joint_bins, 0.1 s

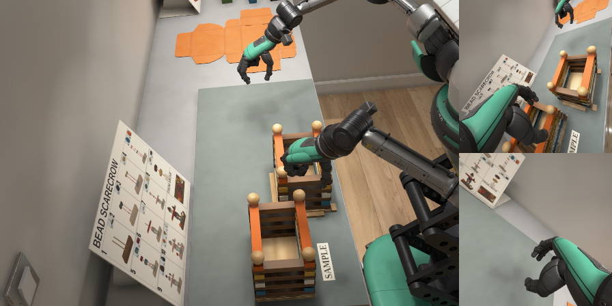R joints 135 65 -122 100 84 -58 37, 582 -314 1023, 0 1 -100, 100 0 0, 44, tips 15 17 124, 24 76 125, 7 77 126, -10 40 66, -21 39 60. L joints 132 66 -104 108 108 -65 1, 500 203 1095, -1 -1 -100, -75 66 0, 60, tips 15 -9 125, 24 -84 125, 6 -84 125, -10 -40 66, -21 -39 59. Torso joints 223. Base. Camera 624 978 1886, 4 -74 -67, -100 3 -10

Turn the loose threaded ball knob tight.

done
